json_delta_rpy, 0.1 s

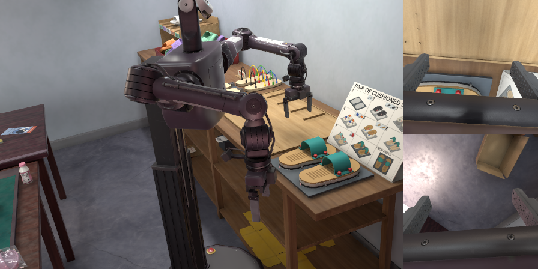R 388 -475 266, 0 0 -100, 0 100 0, 110. L 358 435 152, 0 0 -100, 77 64 0, 110. Base. Camera 643 -1427 953, -35 84 -42, 94 33 -13

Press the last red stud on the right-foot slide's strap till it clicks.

{"done": true}
